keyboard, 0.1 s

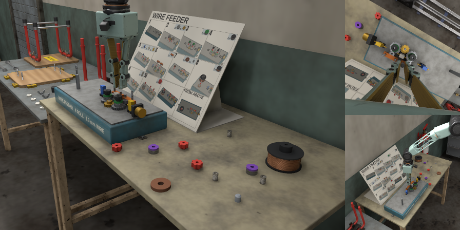R -184 343 1140, 0 100 0, -85 0 53, 14. Base. Camera 1308, 0 38 92, 100 -1 0

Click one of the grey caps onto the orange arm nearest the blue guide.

> f4 x14
